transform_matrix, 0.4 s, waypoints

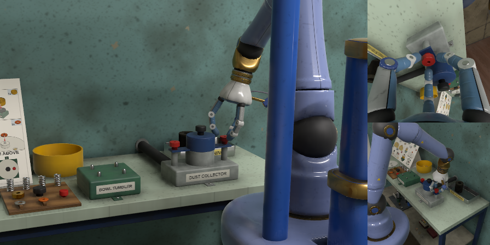R 439 30 121, -1 27 -96, -58 79 22, 34, tips 0 -25 146, 21 13 147, -21 12 146. Base. Camera -1069 747 521, 91 -36 -22, -36 -93 1
matrix: -0.817 -0.577 -0.006 0.439 -0.557 0.786 0.268 0.030 -0.150 0.222 -0.963 0.121; gripper: 0.034; thumb: 0.000 -0.025 0.146; index: 0.021 0.013 0.147; middle: -0.021 0.012 0.146
base: 0.000 0.000 0.000

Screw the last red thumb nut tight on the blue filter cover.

matrix: -0.390 -0.921 -0.005 0.438 -0.888 0.375 0.267 0.031 -0.244 0.109 -0.964 0.113; gripper: 0.033; thumb: 0.000 -0.024 0.147; index: 0.022 0.012 0.147
